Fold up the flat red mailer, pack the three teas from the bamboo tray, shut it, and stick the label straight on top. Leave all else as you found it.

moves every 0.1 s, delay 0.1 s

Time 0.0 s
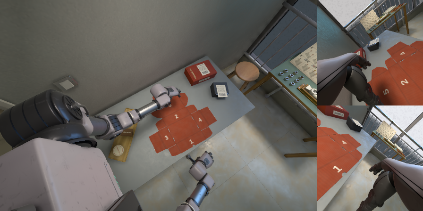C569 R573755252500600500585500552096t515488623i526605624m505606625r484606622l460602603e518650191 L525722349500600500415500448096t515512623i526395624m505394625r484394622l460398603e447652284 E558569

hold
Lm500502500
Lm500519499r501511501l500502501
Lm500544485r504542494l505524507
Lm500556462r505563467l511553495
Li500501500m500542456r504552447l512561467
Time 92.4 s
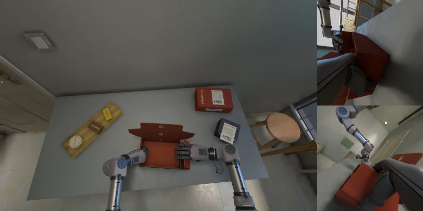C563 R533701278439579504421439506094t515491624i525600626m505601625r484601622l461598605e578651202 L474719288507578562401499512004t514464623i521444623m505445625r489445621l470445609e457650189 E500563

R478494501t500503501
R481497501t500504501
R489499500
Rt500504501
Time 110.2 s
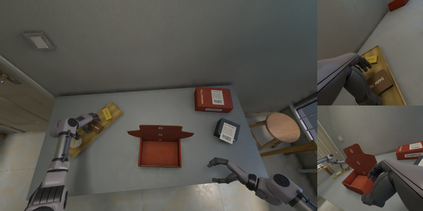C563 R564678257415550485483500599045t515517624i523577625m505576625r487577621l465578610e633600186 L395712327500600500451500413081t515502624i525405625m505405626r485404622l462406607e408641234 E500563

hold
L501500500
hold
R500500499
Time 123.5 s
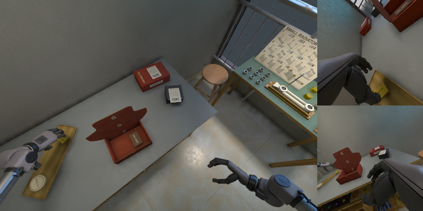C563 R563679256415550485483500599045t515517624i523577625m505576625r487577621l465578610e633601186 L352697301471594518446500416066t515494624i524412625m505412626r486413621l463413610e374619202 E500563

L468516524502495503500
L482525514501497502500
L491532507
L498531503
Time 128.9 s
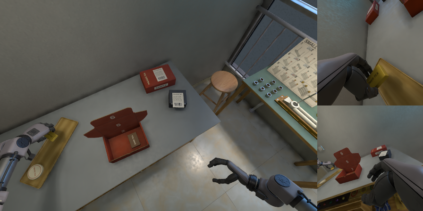C563 R566680258416550481478500598045t515517624i523577625m505576625r487577621l465578610e642602195 L342698298467593517454500411036t515480625i523429625m505429626r488436621l468436609e385623202 E500563

B517463541
B512474528
B505489512
hold
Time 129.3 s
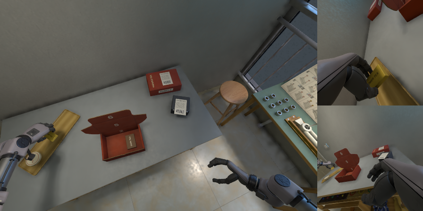C563 R563682253415551484482500598045t515517624i523577625m505576625r487577621l465578610e633604183 L341700302468593519451500413036t515480625i523429625m505429626r488436621l468436609e377626206 E500563

hold
Lt502484497i499508498
hold
hold
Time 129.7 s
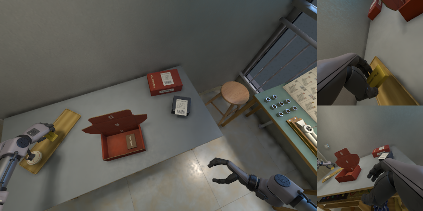C563 R562682252415550485483500599045t515517624i523577625m505576625r487577621l465578610e631604181 L340700303468593519450500413036t515480625i523429625m505429626r488436621l468436609e375626207 E500563

hold
L500500500
hold
hold
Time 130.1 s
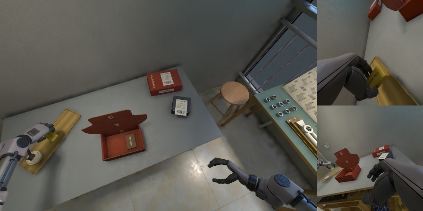C563 R562682252415550485483500599045t515517624i523577625m505576625r487577621l465578610e631604181 L340700303468593519450500413036t515480625i523429625m505429626r488436621l468436609e375626207 E500563

hold
L508499496500502500500
L519499491500504500500
L533499483500506500500
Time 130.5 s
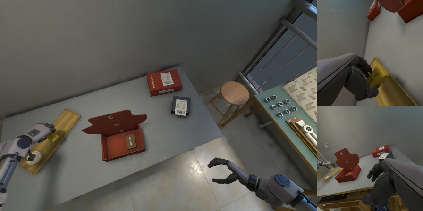C564 R564678248415550486484500599045t515517624i523577625m505576625r487577621l465578610e633601176 L348696299468593520446500416036t515480625i523429625m505429626r488436621l468436609e376621201 E500563

L545499477500509500500
L554498473500511500500
L555498472500511499500
L555498473500511499500
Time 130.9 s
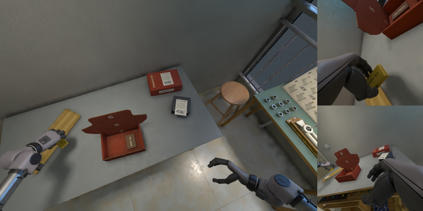C563 R562682252415550485483500599045t515517624i523577625m505576625r487577621l465578610e631604181 L364699291471593524436500423036t515480625i523429625m505429626r488436621l468436609e372619190 E500563

L556498473500511499500
L556498474500511499500
L556498477500512500500
L556498484500512500500
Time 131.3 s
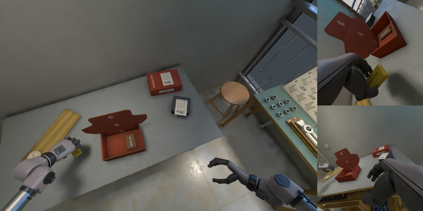C564 R564678248415550486484500599045t515517624i523577625m505576625r487577621l465578610e633600176 L390695278475593529424500435036t515480625i523429625m505429626r488436621l468436609e376615177 E500563

L556498492500511499500
L557498503499511499500
L556498511499511500500
L557498518500511500500
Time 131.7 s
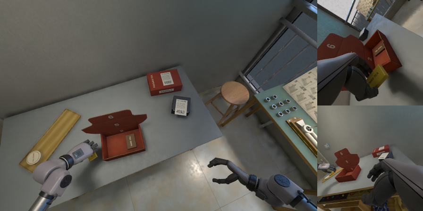C563 R562682252415550485483500599045t515517624i523577625m505576625r487577621l465578610e631604181 L412698280480593532415499447036t515480625i523429625m505429626r488436621l468436609e393636175 E500563

L558498522500511499500
L558497523500511499500
L556497523500511500500
L556499522499511500500
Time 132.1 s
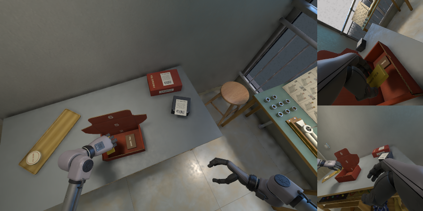C564 R564678248415550486484500599045t515517624i523577625m505576625r487577621l465578610e633601176 L442693288486593535406500465036t515480625i523429625m505429626r488436621l468436609e427651183 E500563

L553501521499511499500
L541511516500508499500
L527523511500505500500
L513535504
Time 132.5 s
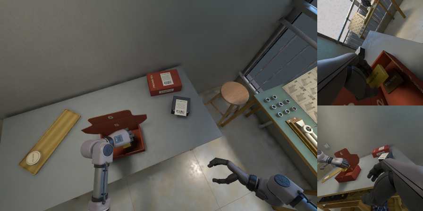C564 R564678248415550486484500599045t515517624i523577625m505576625r487577621l465578610e633601176 L458700294491593536403500475036t515480625i523429625m505429626r488436621l468436609e449654194 E500563

L503540501500501500500
L499538499
L499530499
L500521500
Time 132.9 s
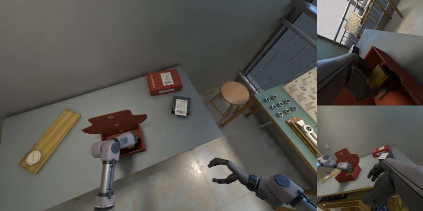C563 R562682252415550485483500599045t515517624i523577625m505576625r487577621l465578610e631604181 L455716297490593536403500474036t515480625i523429625m505429626r488436621l468436609e447658198 E500563

L500515500
L499508500
hold
hold
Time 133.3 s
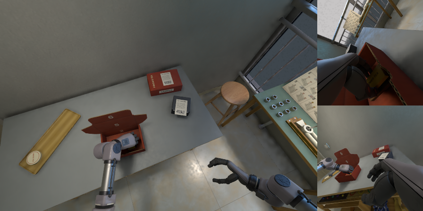C564 R564678248415550486484500599045t515517624i523577625m505576625r487577621l465578610e633600176 L458717294491593536403500475036t515480625i523429625m505429626r488436621l468436609e448654196 E500563

hold
Lt501492498i500504499m500503499
Lt500501500i500501500m500501500
Li500499500m500499500r500499500l500499500
hold
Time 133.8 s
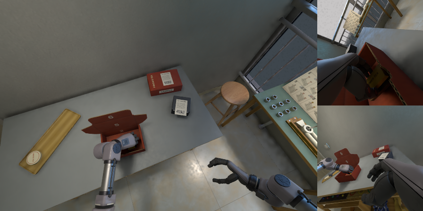C564 R564678248415550486484500599045t515517624i523577625m505576625r487577621l465578610e633600176 L458717294491593536403500475038t515483625i523429625m505429626r488436621l468436609e448654196 E500563

Lt500499500i500499500m500498500r500498500l500498500
Lt500501500i500499500r500498500l500498500
Lt500505500i500495500m500495500r499494500l499495500
Lt500507500i501492500m500491500r499490500l498488500
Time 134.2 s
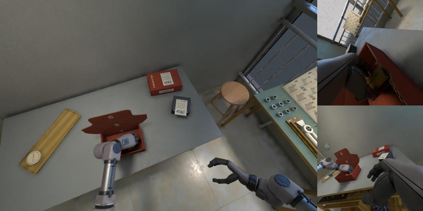C564 R564678248415550486484500599045t515517624i523577625m505576625r487577621l465578610e633600176 L458717294491593536403500475045t515485625i523425625m505425626r487431621l467432609e448654196 E500563

Lt500509500i501490500m500489499r499486501l496483501
Lt500509500i501489500m500489499r499487501l496483500
Lt500510500i501489500m500489500r499486500l497487499
Lt500510500i501489500m500489500r499485499l498490498
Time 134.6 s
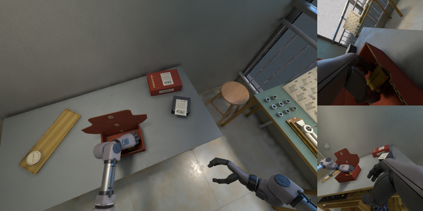C564 R564678248415550486484500599045t515517624i523577625m505576625r487577621l465578610e633600176 L458717294491593536403500475066t515494625i524413626m505413625r486417622l464413609e448654196 E500563

Lt500511500i501489500m500489500r499485499l498491497
Lt500511499i501489500m500488499r499486500l498492497
Lt501511498i501490499m500486499r499489500l498492496
Lm500486499l499493497
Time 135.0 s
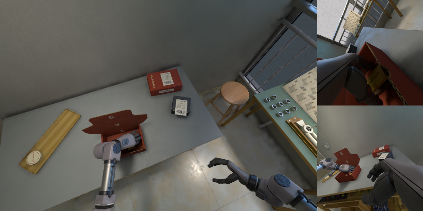C564 R564678248415550486484500599045t515517624i523577625m505576625r487577621l465578610e633600176 L458717294491593536403500475094t515508624i526399625m505398625r484398622l461402605e448654196 E500563

Li500496499m500489499r500495500
hold
hold
Lm500499500
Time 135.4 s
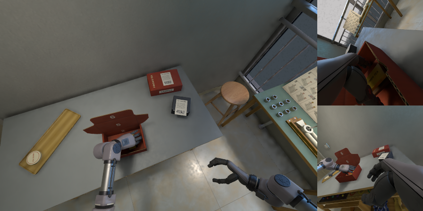C564 R564678248415550486484500599045t515517624i523577625m505576625r487577621l465578610e633600176 L458717294491593536403500475096t515512623i526394624m505389625r484393622l460398603e448654196 E500563

Lm500501500
Lm500502500
Lm500503500
Lm500504500
hold
hold
hold
hold
hold
Lm500501501
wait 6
L499494500
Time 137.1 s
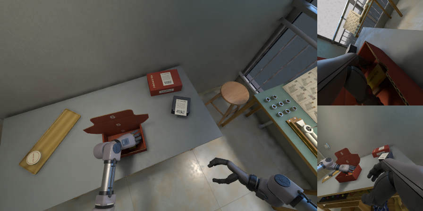C564 R564678248415550486484500599045t515517624i523577625m505576625r487577621l465578610e633600176 L458717294491593536403500475096t515512623i526394624m505394626r484393622l460398603e448654196 E500563

L497484499
L495472498
L494460498
L491455498500499500500
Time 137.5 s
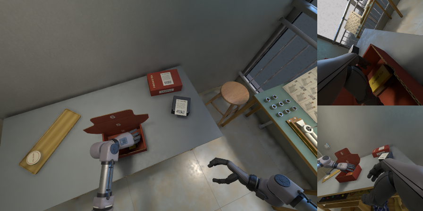C564 R564678248415550486484500599045t515517624i523577625m505576625r487577621l465578610e633600176 L456706293491593536403500475096t515512623i526394624m505394626r484393622l460398603e447654194 E500563

L485458496500497500500
L474471490500492500500
L459485483500487500500
L449497479500483500500
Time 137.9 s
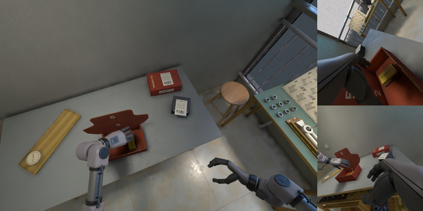C564 R564678248415550486484500599045t515517624i523577625m505576625r487577621l465578610e633601176 L442693288485593535408500462096t515512623i526394624m505394626r484393622l460398603e436653187 E500563

L443501478500481500500
L444502478500481500500
L443502477500480500500
L443502479500481500500
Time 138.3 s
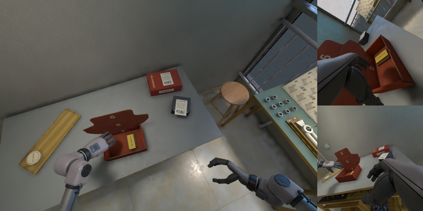C564 R564678248415550486484500599045t515517624i523577625m505576625r487577621l465578610e633600176 L421693280478593530420500440096t515512623i526395624m505394626r484393622l460398603e408641173 E500563

L441502481500480500500
L441503485500480501500
L441503488500480501500
L440503492501480501500
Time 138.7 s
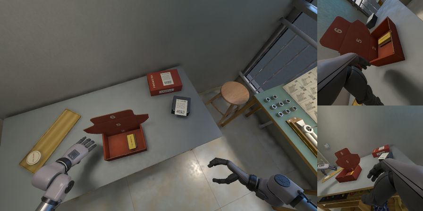C563 R562682252415550485483500599045t515517624i523577625m505576625r487577621l465578610e631604181 L393698275470593521441500419096t515512623i526395624m505394626r484393622l460398603e384626171 E500563

L439502497501481501500
L438503499500481501500
L438503501500480501500
L438503501500480501500
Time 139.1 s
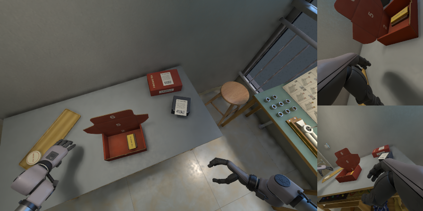C564 R564678248415550486484500599045t515517624i523577625m505576625r487577621l465578610e633600176 L370695273466593513465500406096t515512623i526395624m505394626r484393622l460398603e374610174 E500563

L437503501500480501500
L436502501500480501500
L436502501500480501500
L436503500500479501500
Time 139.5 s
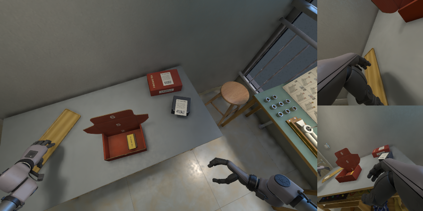C564 R564678248415550486484500599045t515517624i523577625m505576625r487577621l465578610e633600176 L343696273463593503492500400096t515512623i526395624m505394626r484393622l460398603e371608180 E500563

L438503500500480501500
L442506500500482501500
L449512500500484501500
L464522500500488501500
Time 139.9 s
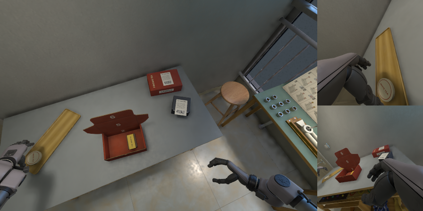C563 R561682252415550485483500599045t515517624i523577625m505576625r487577621l465578610e631604181 L316701275464593493519500402096t515512623i526395624m505394626r484393622l460398603e371619190 E500563

L482531500499493501500
L493535500
L499532500
L501522500500499500500
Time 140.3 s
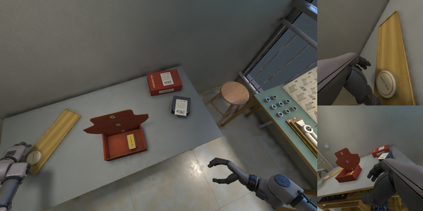C564 R564678248415550486484500599045t515517624i523577625m505576625r487577621l465578610e633600176 L313710273464593491524500403096t515512623i526395624m505394626r484393622l460398603e382627199 E500563

L502511500
hold
hold
hold
hold
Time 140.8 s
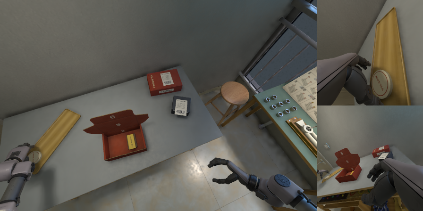C564 R564678248415550486484500599045t515517624i523577625m505576625r487577621l465578610e633601176 L314713273464593491525500403096t515512623i526395624m505394626r484393622l460398603e383629201 E500563

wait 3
L499509498t500491502i499506501m500503500r500504500l501502501
L499519496t500489502i499507501m500504500r500505500l501503502
L500521498i499507501m500504500
L500516500t500494500i500505500m500504500r500504500
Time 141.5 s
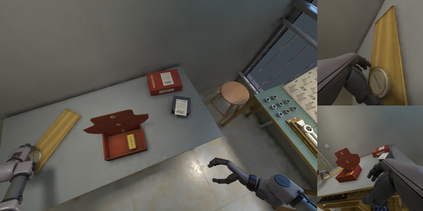C563 R562682252415550485483500599045t515517624i523577625m505576625r487577621l465578610e631604181 L311721273464593490526500403090t515504625i525401625m505397626r484398622l461400604e384635208 E500563

L500509500t499496500i500505500m500504500r500504500l501502501
Lm500504500r500504500l501503502
L500502499t500495500i500504500m500504500r500504500
Li500505500m500505500r500504500l501503501
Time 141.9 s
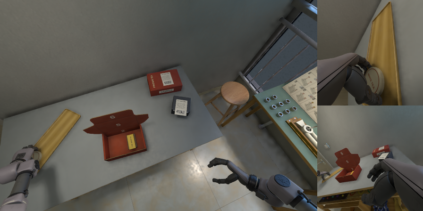C564 R564678248415550486484500599045t515517624i523577625m505576625r487577621l465578610e633600176 L313721272464593491525500403080t515499625i525406625m505402626r485402622l461403606e388632208 E500563

Lt500501500i500501500m500505500r500504500l501504502
Lm500505500r500504500l501505502
Lm500505500r500504500l501505502
Lm500500499r500505500
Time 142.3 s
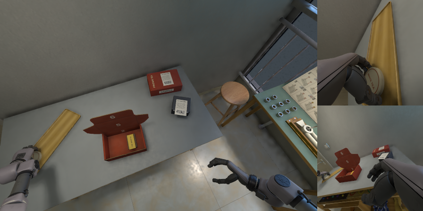C564 R564678248415550486484500599045t515517624i523577625m505576625r487577621l465578610e633601176 L313721272464593491525500403078t515500624i525407625m505407626r485407622l463409609e388633208 E500563

Lt500494501i500504501m500500499r500505500
Lt501488501i500507501m500501500
Lt501484500i499509500m500504500
Li499509500
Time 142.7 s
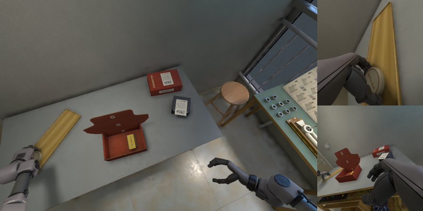C563 R562682252415550485483500599045t515517624i523577625m505576625r487577621l465578610e631604181 L311725274464593491526500403075t515497625i525407626m505407625r486412622l463413610e386636211 E500563

L500499499m500505500
L500492500i499510501m500506500r500501500
L499482500
L498468500m500505500
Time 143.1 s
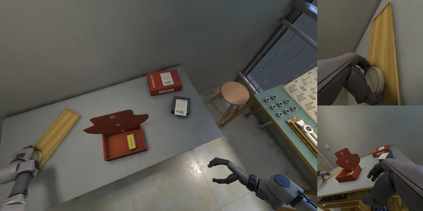C564 R564678248415550486484500599045t515517624i523577625m505576625r487577621l465578610e633600176 L313719272464593490525500403074t515496625i525407625m505408625r486413622l463413610e386631205 E500563

L500457499
L507455499500502500500
L516459498500503500500
L532472496500506500500
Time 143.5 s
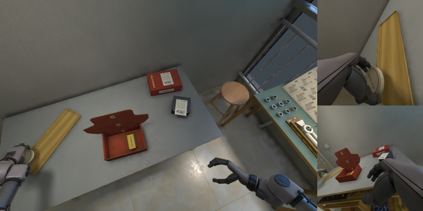C563 R562682252415550485483500599045t515517624i523577625m505576625r487577621l465578610e631604181 L312705273463593491525500403074t515497625i525408626m505408625r486413622l463413610e373621191 E500563

L547486493500508499500
L558495491500510499500
L561497491500510499500
L561498491500511499500
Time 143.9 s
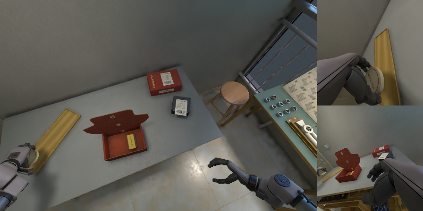C564 R564678248415550486484500599045t515517624i523577625m505576625r487577621l465578610e633601176 L335696269462592495512500401074t515497625i525408626m505408625r486413622l463413610e370606179 E500563

L562499491500511499500
L561499490500511499500
L560499491500511499500
L561498493500511499500
